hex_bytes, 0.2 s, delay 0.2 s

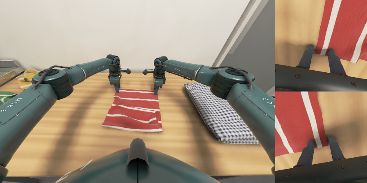R 125 447 485, -1 100 0, 8 0 100, 35. L -139 448 508, 0 100 -2, -8 -2 -100, 35. Base. Head 0 43. Camera 1281, 0 68 73, 100 0 0

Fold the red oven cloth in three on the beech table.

8007F980F800800800B63801807802800800800B57800800800800800
